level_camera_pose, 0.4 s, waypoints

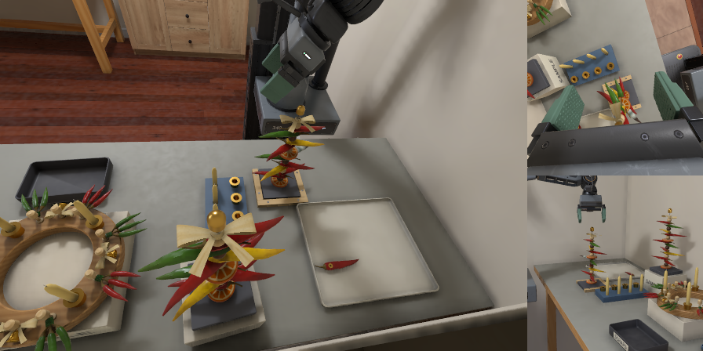R 49 252 442, -54 84 1, 3 1 100, 94. Base. Camera 1392, 10 78 61, 99 -13 0
R512563360446584501503501600094 B500500500

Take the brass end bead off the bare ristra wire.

R523558357441576471459503591070
